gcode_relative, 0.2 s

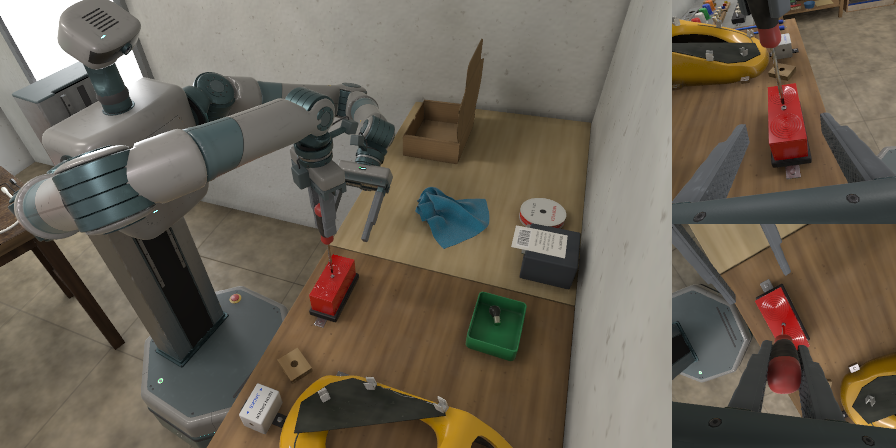R 545 40 231, 0 0 -100, 88 -47 0, 29. L 531 133 127, 11 -86 -50, -99 -13 0, 85. Base. Camera 978 -519 875, -43 60 -67, 85 52 -9

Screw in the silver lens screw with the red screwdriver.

T1 G91 G1 X-0.1 Y0.6 Z-0.4 A-0.1 B0.0 C24.1 S18.7
